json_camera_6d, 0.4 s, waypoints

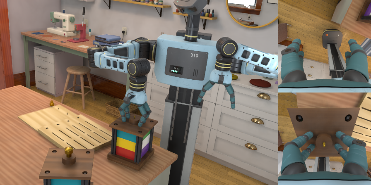R -20 109 1187, -8 93 37, -89 -23 38, 54, tips 19 -35 131, 19 35 131, -19 36 131, -19 -35 131. L 311 33 1183, -8 93 36, -96 -18 24, 112, tips 19 66 131, 19 -66 131, -19 -66 131, -19 66 131. Base. Camera 712, 8 -93 -36
{"right": {"position": [-0.020, 0.109, 1.187], "rotation": [-0.439, 0.297, -0.848, -0.894, -0.234, 0.381], "gripper": 0.054, "thumb": [0.019, -0.035, 0.131], "index": [0.019, 0.035, 0.131], "middle": [-0.019, 0.036, 0.131], "ring": [-0.019, -0.035, 0.131]}, "left": {"position": [0.311, 0.033, 1.183], "rotation": [-0.285, 0.329, -0.900, -0.955, -0.176, 0.238], "gripper": 0.112, "thumb": [0.019, 0.066, 0.131], "index": [0.019, -0.066, 0.131], "middle": [-0.019, -0.066, 0.131], "ring": [-0.019, 0.066, 0.131]}, "base": [0.000, 0.000, 0.000]}

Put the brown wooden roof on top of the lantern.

{"right": {"position": [-0.020, 0.111, 1.188], "rotation": [-0.447, 0.291, -0.846, -0.891, -0.232, 0.390], "gripper": 0.026, "thumb": [0.018, -0.022, 0.129], "index": [0.019, 0.015, 0.127], "middle": [-0.019, 0.015, 0.127], "ring": [-0.019, -0.015, 0.127]}, "left": {"position": [0.311, 0.033, 1.182], "rotation": [-0.285, 0.329, -0.901, -0.955, -0.176, 0.238], "gripper": 0.112, "thumb": [0.019, 0.066, 0.131], "index": [0.019, -0.066, 0.131], "middle": [-0.019, -0.066, 0.131], "ring": [-0.019, 0.066, 0.131]}, "base": [0.000, 0.000, 0.000]}
